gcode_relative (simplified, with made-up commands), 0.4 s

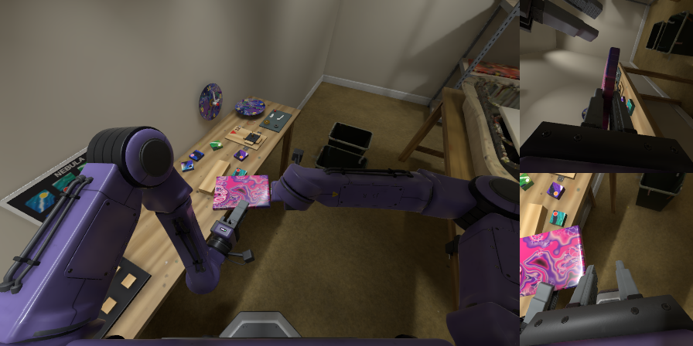R 462 -77 181, 50 0 -87, 1 -100 1, 33. L 448 49 135, 90 -43 -1, -1 0 -100, 16. Base. Head 0 50. Camera 127 0 680, 64 0 -77, 0 -100 0

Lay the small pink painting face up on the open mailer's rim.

T1 G91 G1 X0.2 Y-0.4 Z0.3
T2 G91 G1 X-6.7 Y-2.7 Z0.3 A0.0 B-0.2 C-1.9 S10.1
